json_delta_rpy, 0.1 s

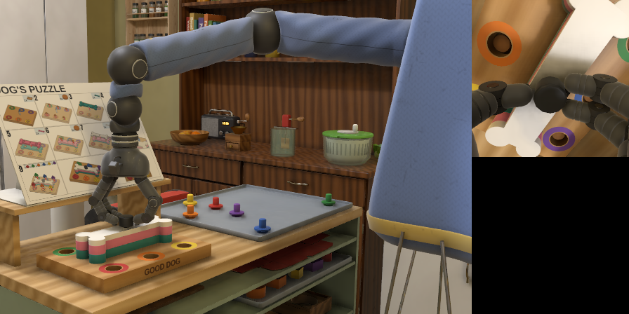R 732 203 975, 1 0 -100, 91 41 0, 31, tips 0 -30 158, 15 23 160, -15 24 161. Base. Camera -244 1116 1338, 58 -80 -15, -81 -59 1

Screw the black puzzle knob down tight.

{"arm": {"position": {"x": 0.2, "y": -0.6, "z": 0.8}, "rotation": {"roll": 0.0, "pitch": 0.1, "yaw": 1.5}, "grip": 0.22, "thumb": {"thumb_x": 0.0, "thumb_y": -4.0, "thumb_z": 0.0}, "index": {"index_x": 0.0, "index_y": 3.3, "index_z": 0.0}, "middle": {"middle_x": 0.0, "middle_y": 2.9, "middle_z": 0.1}}}
